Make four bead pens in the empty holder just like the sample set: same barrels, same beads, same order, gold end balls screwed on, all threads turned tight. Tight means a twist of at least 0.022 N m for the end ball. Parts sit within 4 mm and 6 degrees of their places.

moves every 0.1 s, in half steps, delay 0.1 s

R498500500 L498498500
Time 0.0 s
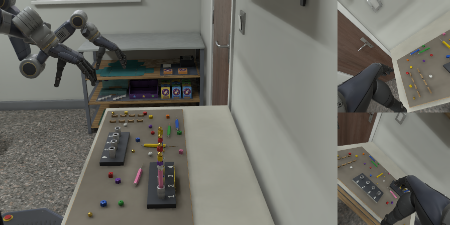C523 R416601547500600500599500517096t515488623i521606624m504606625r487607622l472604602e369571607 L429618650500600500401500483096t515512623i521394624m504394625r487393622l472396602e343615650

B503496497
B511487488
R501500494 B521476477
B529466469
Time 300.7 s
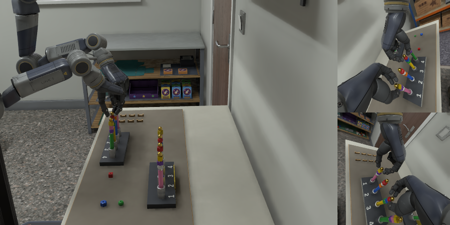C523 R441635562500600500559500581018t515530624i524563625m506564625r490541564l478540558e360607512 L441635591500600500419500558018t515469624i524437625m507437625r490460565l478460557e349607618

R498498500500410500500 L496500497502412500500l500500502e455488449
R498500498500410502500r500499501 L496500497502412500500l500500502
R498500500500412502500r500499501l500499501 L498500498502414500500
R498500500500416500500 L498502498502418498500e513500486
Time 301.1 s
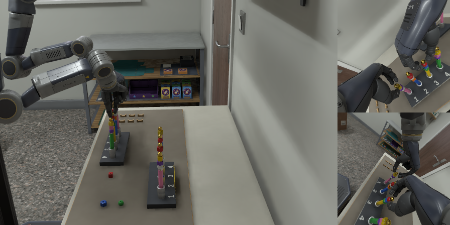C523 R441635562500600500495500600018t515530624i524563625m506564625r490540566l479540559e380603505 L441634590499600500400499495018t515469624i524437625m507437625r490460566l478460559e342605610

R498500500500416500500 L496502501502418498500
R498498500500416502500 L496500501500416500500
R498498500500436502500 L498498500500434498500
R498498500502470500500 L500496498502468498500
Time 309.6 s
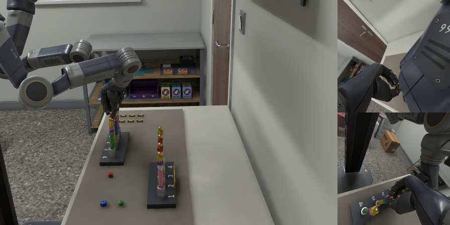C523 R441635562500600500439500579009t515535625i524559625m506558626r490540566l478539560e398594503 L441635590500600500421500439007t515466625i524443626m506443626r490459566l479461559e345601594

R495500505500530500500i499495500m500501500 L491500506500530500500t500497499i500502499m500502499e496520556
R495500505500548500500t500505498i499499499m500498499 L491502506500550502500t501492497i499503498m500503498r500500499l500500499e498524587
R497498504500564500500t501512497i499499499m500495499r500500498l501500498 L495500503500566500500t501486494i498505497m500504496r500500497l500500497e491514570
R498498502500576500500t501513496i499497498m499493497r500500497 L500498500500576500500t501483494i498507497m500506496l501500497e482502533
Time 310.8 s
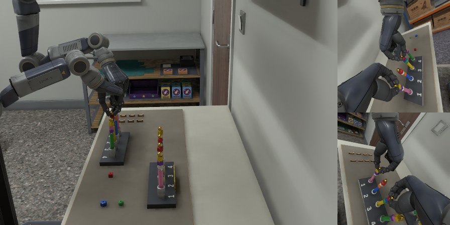C523 R441635562499600500588501548004t515537624i524556624m506557625r491540559l479540553e354607514 L441634590501600500452500588004t515464624i524445625m506445625r490459558l479460553e359607628

R498498502498586500500 L496502501502588502500
R498500502498588500500r499501499l500501499 L495502503502588502500m500506497r499499499l500499499
R498500500498590500500 L496502501500590502500
R498500500498592500500 L496502501500592502500
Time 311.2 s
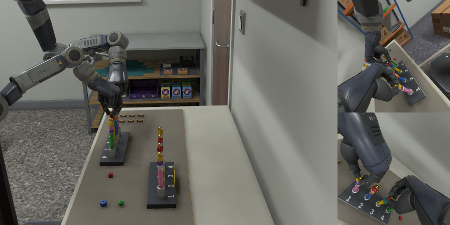C523 R441635563499600501598501483004t515537624i524556624m506557625r490541557l478541552e363607512 L441635590501600500518500598004t515464624i524445625m506445625r490458557l478459552e380600643

R498500500498592500500t500512496i498495498r500501499l500501499 L498500502502592502500t500486495r500499499
R500498500498578500500 L498500502502576502500
R498496500498542500500 L498500502500540500500
Rt501512496r500501499
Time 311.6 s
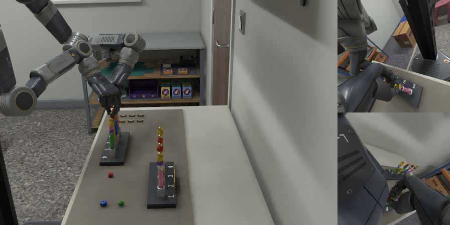C523 R441635563501600500576499435005t515537624i523556624m506557625r490542556l478542551e379604516 L441635590500600500565500576004t515464624i524445625m506445625r490457556l478458551e396592645

L494498499
L496498499500500500500
hold
R500500500
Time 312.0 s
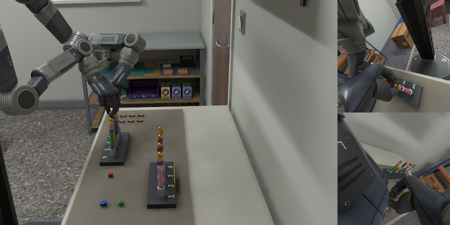C523 R441634563501600500576499435005t515537624i523556624m506557625r490542556l478542551e380604516 L440635591500600500566500575004t515464624i524445625m506445625r490457556l478458551e396592645

hold
hold
L496498497
hold
R496500497
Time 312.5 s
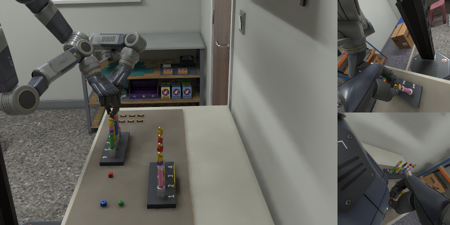C523 R441635563500600500576499435005t515537624i523556624m506557625r490542556l478542551e380604516 L440635590500600500566500576004t515464624i524445625m506444625r490457556l478458551e396592645

L498498500
hold
Rt501510497i499495499 Lt501488496i498506498m500506498
R498498500500498500500t500504499i500498500m500497499 L498498500500498500500t500495499i499503499m500502499
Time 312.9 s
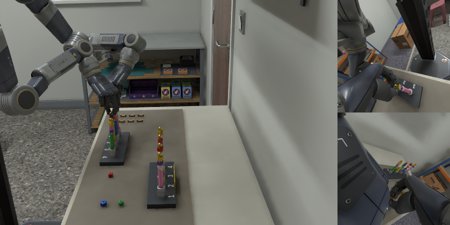C523 R441635562500600500576500435005t515537624i523556624m506557625r490542556l478542551e379604516 L440635590500600500566500576004t515464624i524445625m506444625r490457556l478458551e396592645

R498498500500494500500t500499500i500501500m500501500 L498498500500492500500t500501500i500499500m500499500
R498498500500480500500t500498500i500502500m500502500e488502486 L498498500500480500500t500502500i500498500m500498500
R498498500500464500500t500497500i500503500m500503500 L496500499500464500500t500503500i500497500m500497500
R496500497502442500500t500497500i500504500m500504500 L496500497500442500500t500504500i500496500m500496500
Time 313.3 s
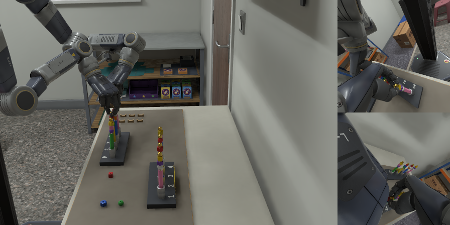C523 R441635563500600500583500444009t515535624i523558625m506558625r490542556l478542551e376605513 L441634591500600500557500582008t515466624i524443626m506443626r490457556l478458551e391595645

R496500499502422500500 L496498497500422498500t500505500i500494500m500494500r500500503l500501501e424538492
R496500499500412500500t500498500i500502500m500503500r500498502l500499501 L496498499500412498500t500502500r500501504l501503503
R498498500500410500500t500498500i500501500r500498506l501498505 L498498500500410500500i500497500r500502507l501502505
R500498498500412498500i500501500r500500505l500499503 L500498500500412500500l500501503
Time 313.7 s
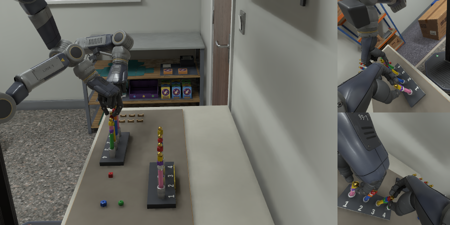C523 R440635563499600499600501499015t515532624i523561625m506562625r490541557l478541552e357607512 L440634590500600500500500600018t515470624i524437626m506437626r490458559l478460553e372603640

R500498498503412496500i500502500r500500504l501499506 L500500498500414500500r500500504l500500502
R500500498502412498500r500500502l500499504 L498500498500414500500r500500502l500500502
R500500498500412500500r500500502 L498500498502414500500r500500502
R498498500500410500500r500500502 L498500500502412500500
